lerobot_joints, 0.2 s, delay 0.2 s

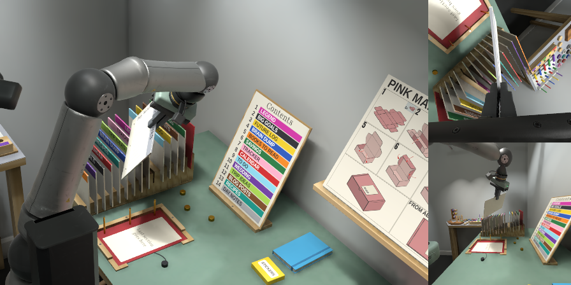R joints 86 17 12 93 33 81 -52, 270 -420 327, 53 29 -80, 37 77 52, 2. Torso joints 493. Camera -1069 356 1282, 68 -49 -54, -56 -83 6
{"j1.pos": 86.4, "j2.pos": 17.4, "j3.pos": 11.8, "j4.pos": 93.3, "j5.pos": 32.7, "j6.pos": 81.3, "j7.pos": -51.7, "grip.pos": 2, "t1.pos": 493.2}

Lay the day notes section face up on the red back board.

{"j1.pos": 97.8, "j2.pos": 17.1, "j3.pos": 8.0, "j4.pos": 113.5, "j5.pos": 53.7, "j6.pos": 81.4, "j7.pos": -59.4, "grip.pos": 0, "t1.pos": 493.2}
